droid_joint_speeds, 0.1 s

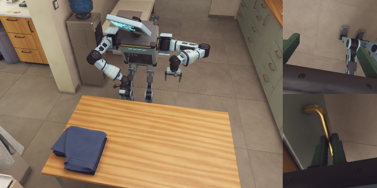R joints 129 13 -130 109 -137 63 28, 531 -66 718, 58 0 -82, -82 0 -58, 10. L joints 142 80 -105 134 -81 94 -126, 348 345 885, -8 1 -100, -1 -100 -1, 108. Torso joints 330. Base. Camera 1740 314 2033, -71 -12 -69, -17 99 0

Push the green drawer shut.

[0.00, 0.00, 0.00, 0.00, 0.00, 0.00, 0.00, 1.00, 0.00, 0.00, 0.00, 0.00, 0.00, 0.00, 0.00, 0.02, 0.000, 0.000, 0.000, 0.00]
